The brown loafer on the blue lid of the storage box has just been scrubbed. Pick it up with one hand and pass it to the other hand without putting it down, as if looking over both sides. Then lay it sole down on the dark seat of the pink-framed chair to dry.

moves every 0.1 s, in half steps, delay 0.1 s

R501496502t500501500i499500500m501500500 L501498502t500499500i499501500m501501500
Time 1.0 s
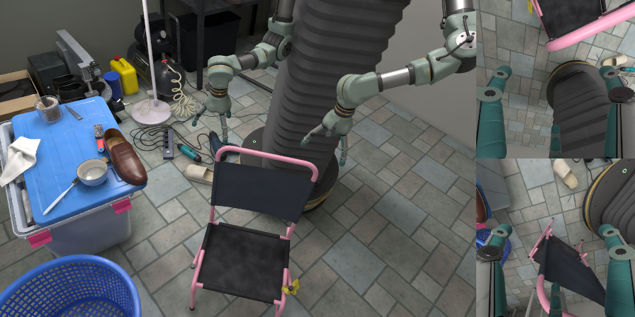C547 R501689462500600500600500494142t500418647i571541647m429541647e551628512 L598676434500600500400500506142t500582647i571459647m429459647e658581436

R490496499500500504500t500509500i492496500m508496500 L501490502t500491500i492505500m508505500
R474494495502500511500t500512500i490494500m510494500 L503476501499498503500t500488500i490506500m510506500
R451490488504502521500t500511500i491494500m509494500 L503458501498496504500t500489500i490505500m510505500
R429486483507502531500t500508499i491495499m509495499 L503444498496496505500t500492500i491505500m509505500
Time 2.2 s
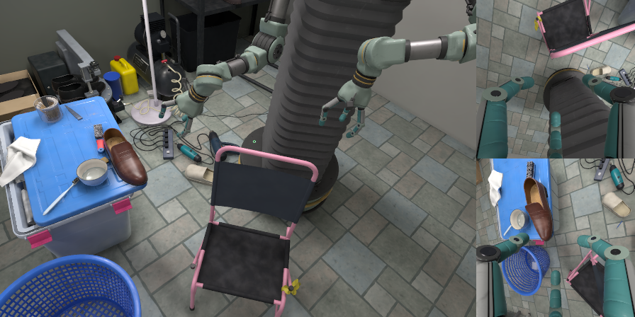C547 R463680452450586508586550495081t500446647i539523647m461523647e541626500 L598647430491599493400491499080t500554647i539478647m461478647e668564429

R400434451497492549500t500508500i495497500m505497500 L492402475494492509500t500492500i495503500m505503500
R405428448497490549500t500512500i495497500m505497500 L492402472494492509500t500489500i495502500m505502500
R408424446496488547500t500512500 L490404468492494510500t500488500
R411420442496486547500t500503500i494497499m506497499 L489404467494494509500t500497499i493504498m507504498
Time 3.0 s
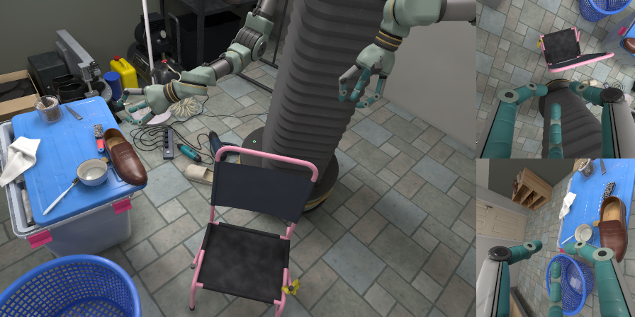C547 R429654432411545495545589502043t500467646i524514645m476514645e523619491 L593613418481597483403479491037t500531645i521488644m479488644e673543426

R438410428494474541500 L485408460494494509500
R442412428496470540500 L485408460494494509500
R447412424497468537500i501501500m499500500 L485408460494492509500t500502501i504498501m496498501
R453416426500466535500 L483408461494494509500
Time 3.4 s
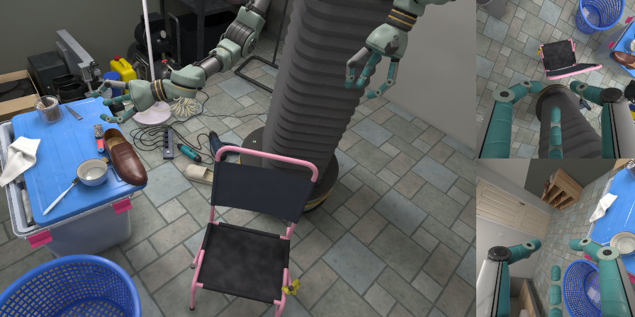C547 R419641420405526482525597505053t500465646i530517646m470517646e516616489 L590600412478595480404475489052t500534646i529483646m471483646e673537426

R457420425501464532500 L482408459494494509500
R460426426504462530500 L485408460494494509500
R462434430507460526500 L485410460494492509500
R464440433512458523500 L486412462494492509500
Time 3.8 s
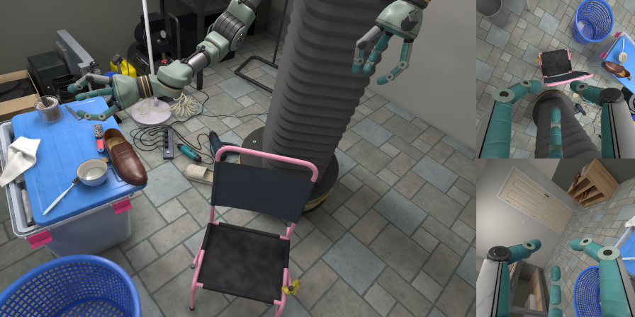C547 R410626405409507460503599510054t500465646i530517646m470517646e503607486 L586583403474593475406469486053t500535647i530483647m470483647e672526426

R469452442516460518500 L486420466492494507500
R473464451517462513500 L490430471494496506500
R478474464517468508500 L491442477496496505500
R483480475513476506500 L494456483496496505500
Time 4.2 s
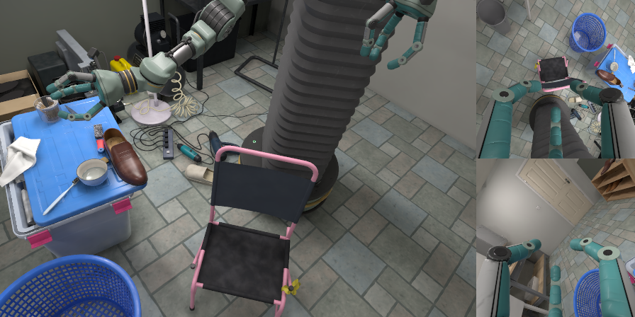C547 R406621396418503443492598518054t500465646i530517646m470517646e496601485 L584572398471591471407466484053t500535647i530483647m470483647e671521427

R491486485509484504500 L497470490
R497490495
hold
L503496501
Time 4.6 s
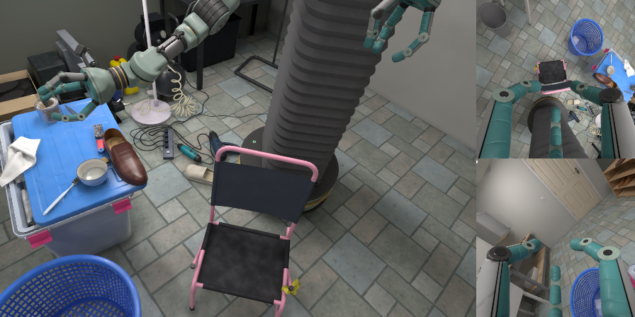C547 R403619393423505437488597522054t500465646i530517646m470517646e491596484 L583568396470591470408464483053t500535647i530483647m470483647e670519427

L504496502
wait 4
L505496504
hold
L505494504
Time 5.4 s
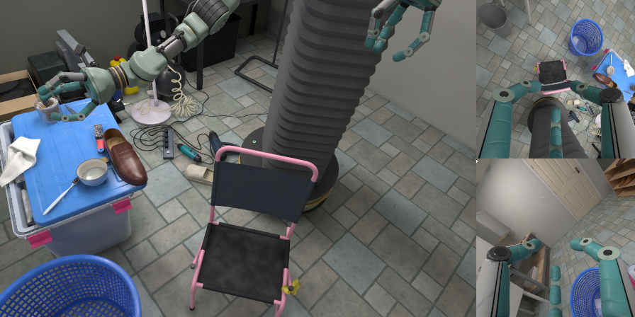C547 R403619393423505436488597522054t500465646i530517646m470517646e491595484 L583568396470591470408464483053t500535647i530483647m470483647e670519427

hold
hold
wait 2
R505490501501498502500
R507484496505496504500
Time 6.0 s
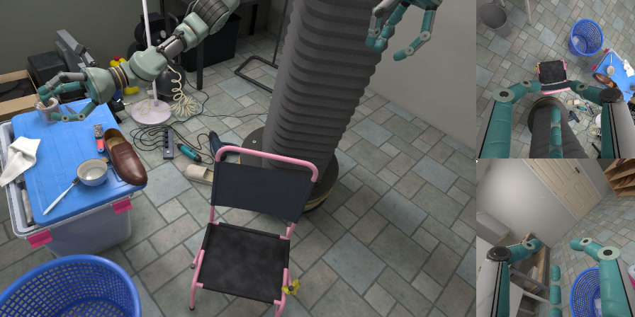C547 R403619393423505436488597522054t500465646i530517646m470517646e491595484 L583567396470591470408464483053t500535647i530483647m470483647e670518427

R508474486510490508500
R511462472516482514500
R514450461521474520500e474468492
R519440454530468526500e468460494
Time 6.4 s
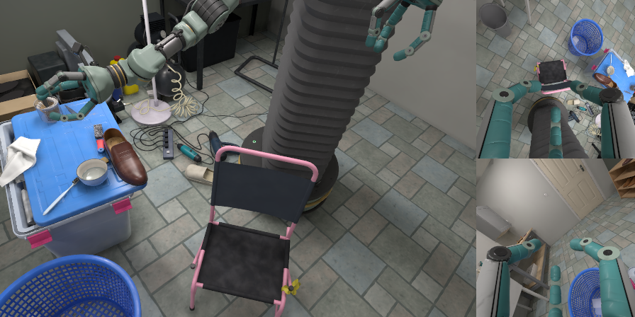C547 R404616389427505432481594527054t500465646i530517646m470517646e489593483 L583567396470591470408464483053t500535647i530483647m470483647e670518427

R524432450537462534500e465454496 L502498503
R530430449543458540500e460448496
R533430454549452545500e458440500
R537436464554448551500e454436502
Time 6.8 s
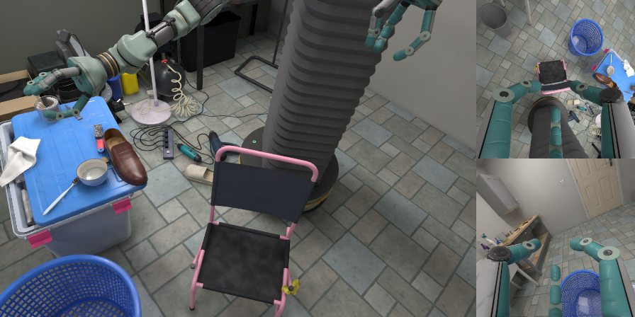C547 R407607379442509419457581540054t500465646i530517646m470517646e482585483 L583567396470590470408464483053t500535647i530483647m470483647e670518427

R536442478562446556500
R533454496567444560500
R526468519571444562500e455428515
R517480543573442563500e456426520
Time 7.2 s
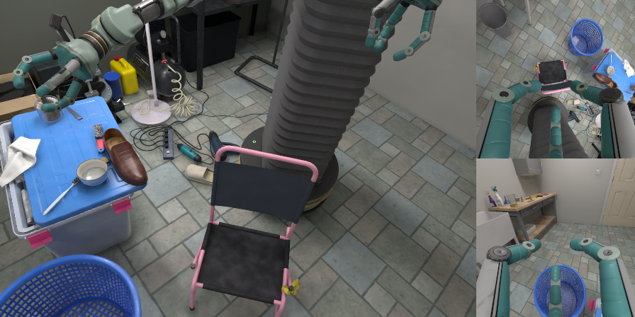C547 R412599375461522411427552545054t500465646i530517646m470517646e476576485 L583567396470591470408464483053t500535647i530483647m470483647e670518427

R505492570578442563500e457424526
R493500593580442559500e463426527
R483508618581442556500e463426532
R472512639581444549500e470430535
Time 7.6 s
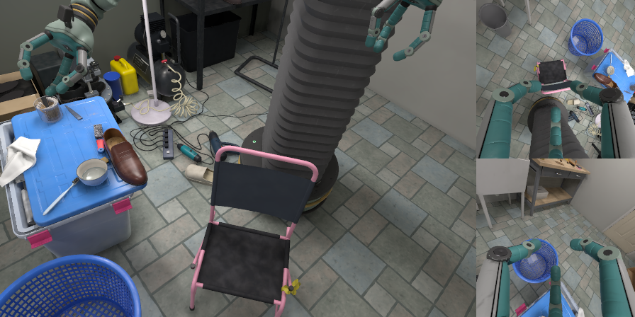C547 R414599383477550417404503528054t500465646i530517646m470517646e468564491 L583567396470591470408464483053t500535647i530483647m470483647e670518427

R464514657581448545500e472436538
R461514671578450537500e476446538
R461510678577454530500e481450542
R462506680572458522500e484456540
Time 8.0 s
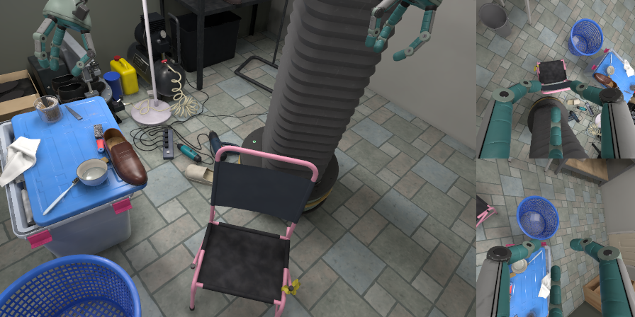C547 R408603412482582445405470487054t500465646i530517646m470517646e462550502 L583567396470591470408464483053t500535647i530483647m470483647e670518427

R466502675566462516500e486460539
R470498666560466510500
R476496653554470507500
R482494632546476503500
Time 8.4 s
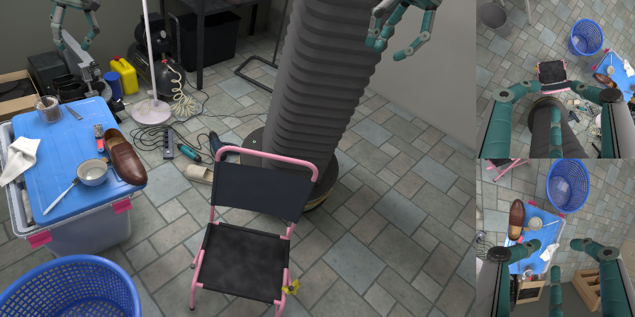C547 R402605438482594472414471459054t500465646i530517646m470517646e460545509 L583567396470591470408464483053t500535647i530483647m470483647e670519428

R488492611538480500500
R493492584528486500500
R498494558519490500500
R501496532512496500500
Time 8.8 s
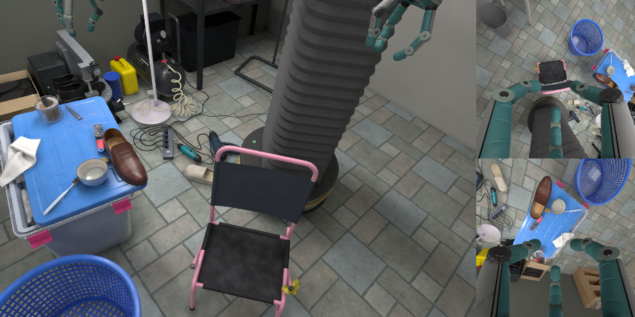C547 R400604459484598492420482442054t500465646i530517646m470517646e459542514 L583567396470590470408464483053t500535647i530483647m470483647e670519428

R502496515
hold
R503496501500500500500
hold
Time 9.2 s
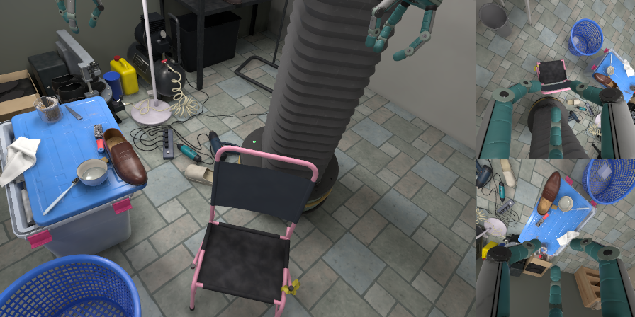C547 R399604462484599497421486440054t500465646i530517646m470517646e459541515 L583567396470591470408464483053t500535647i530483647m470483647e670519428

hold
hold
R504500502 L504502502
R504506502e501510490 L504508502e495514499
R504516502e501520490 L504518502e495524499
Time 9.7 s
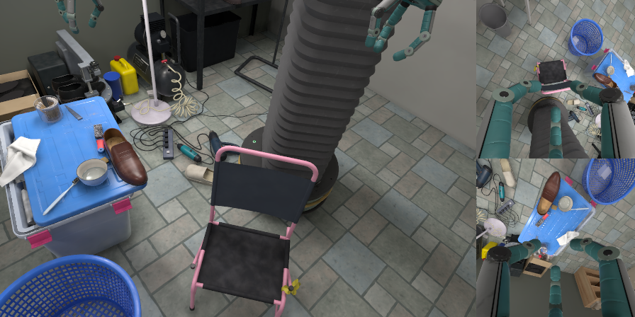C547 R399605462484599497421485440054t500465646i530517646m470517646e459541515 L583568396470590470408464483053t500535647i530483647m470483647e670519428

R502524503e501530490 L502526503e495534499
R502532503e502540492 L501534502e495540499
R502540503e502548492 L501540502e495546499
R504548502e502556492 L501548502e495554499
